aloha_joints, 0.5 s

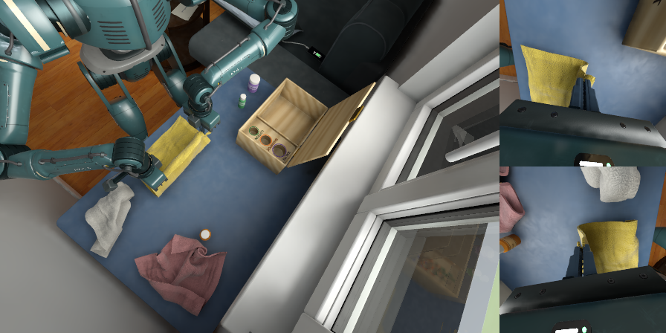R joints 52 46 -54 112 65 -102 -48, 437 -208 846, 8 1 -100, -97 -22 -8, 4. L joints 94 18 -105 110 85 -77 14, 380 21 846, 7 2 -100, 97 21 7, 2. Torso joints 337. Base. Camera 693 -198 1576, -15 33 -93, 64 75 17
[1.645, 0.320, -1.838, 1.913, 1.484, -1.335, 0.247, 0.02, 0.912, 0.797, -0.943, 1.952, 1.133, -1.776, -0.842, 0.04, 0.337, 0.000, 0.000, 0.000]

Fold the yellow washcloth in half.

[1.620, 0.240, -1.863, 2.077, 1.393, -1.356, 0.509, 0.00, 0.777, 0.968, -0.931, 2.208, 1.117, -1.693, -0.740, 0.05, 0.337, 0.000, 0.000, 0.000]
